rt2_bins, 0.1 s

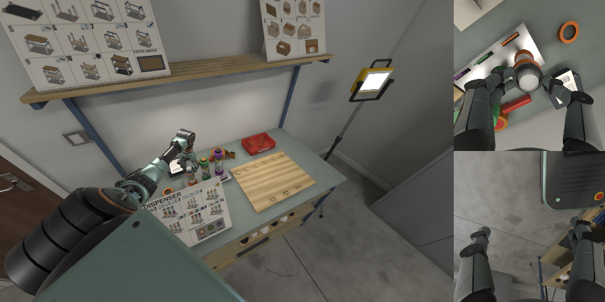R 74 -277 641, 14 -4 -99, 5 100 -4, 126, tips 0 -75 146, 12 74 147, -12 74 147. L 461 561 1015, -7 9 -99, -47 88 11, 42, tips 0 30 145, 12 -30 147, -12 -30 146. Base. Head 35 43. Camera 119 49 1699, 60 42 -69, 57 -82 0

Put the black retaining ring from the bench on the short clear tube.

0 128 128 128 128 128 128 0 128 128 128 128 128 128 128 128 128 129 127 128 128 128 128 199 128 128 128 128 128 128 128 128 128 128 128 128 128 128
